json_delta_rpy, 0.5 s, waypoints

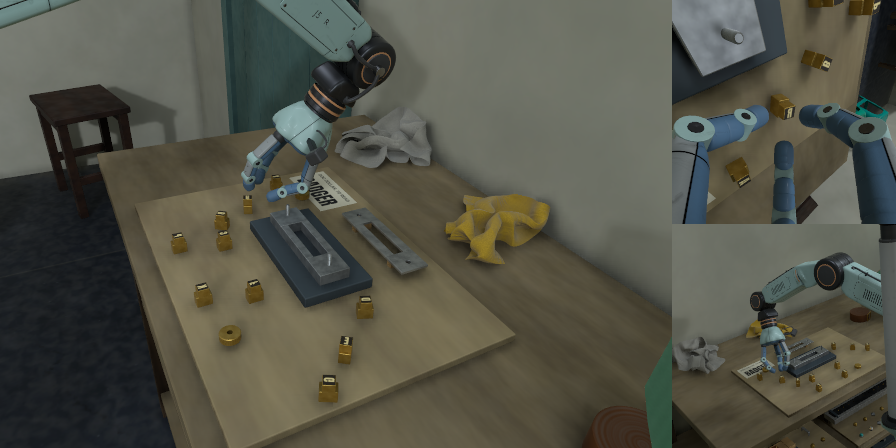R 428 300 61, -58 9 -81, -66 52 54, 31, tips 0 -23 146, 20 12 147, -20 12 147. Base. Camera 298 -417 449, 29 79 -53, 95 -31 5

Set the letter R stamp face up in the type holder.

{"arm": {"position": {"x": -7.5, "y": 2.8, "z": 0.0}, "rotation": {"roll": -26.9, "pitch": -13.6, "yaw": -45.8}, "thumb": {"thumb_x": 0.0, "thumb_y": 0.1, "thumb_z": -0.1}, "index": {"index_x": 0.1, "index_y": 0.2, "index_z": 0.0}, "middle": {"middle_x": -0.2, "middle_y": 0.0, "middle_z": 0.0}}, "base": {"forward": -0.1, "left": -0.2, "turn_left": 0.0}}
